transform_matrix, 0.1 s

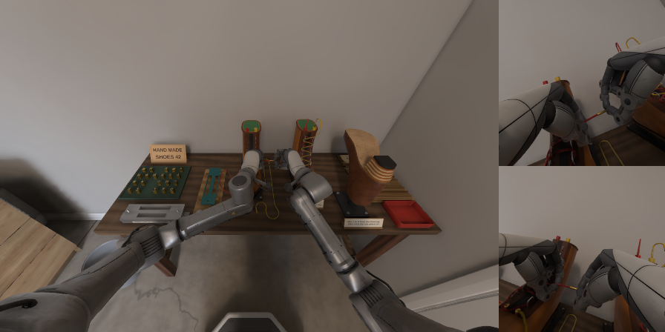R 698 -114 143, 63 47 -62, 70 0 71, 0, tips 18 43 122, 19 57 124, 7 48 69, -11 46 61. L 709 -57 132, 67 -34 -66, -71 -2 -70, 0, tips 18 -42 123, 19 -58 125, 7 -47 75, -11 -44 67. Base. Head 0 42. Camera 139 -1 617, 74 0 -67, 0 -100 0
right matrix: -0.341 0.701 0.626 0.698 0.880 0.004 0.475 -0.114 0.331 0.713 -0.619 0.143; gripper: 0.000; thumb: 0.018 0.043 0.122; index: 0.019 0.057 0.124; middle: 0.007 0.048 0.069; ring: -0.011 0.046 0.061
left matrix: -0.228 -0.709 0.667 0.709 -0.939 -0.020 -0.343 -0.057 0.257 -0.705 -0.661 0.132; gripper: 0.000; thumb: 0.018 -0.042 0.123; index: 0.019 -0.058 0.125; middle: 0.007 -0.047 0.075; ring: -0.011 -0.044 0.067
base: 0.000 0.000 0.000
head: 0.000 0.732

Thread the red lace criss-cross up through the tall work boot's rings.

right matrix: -0.340 0.701 0.626 0.698 0.880 0.004 0.474 -0.115 0.330 0.713 -0.619 0.143; thumb: 0.019 0.052 0.118; index: 0.021 0.049 0.120; middle: 0.007 0.048 0.068
left matrix: -0.227 -0.709 0.668 0.710 -0.940 -0.021 -0.341 -0.055 0.256 -0.705 -0.662 0.132; thumb: 0.019 -0.051 0.120; index: 0.020 -0.049 0.121; middle: 0.007 -0.047 0.073; ring: -0.011 -0.045 0.064
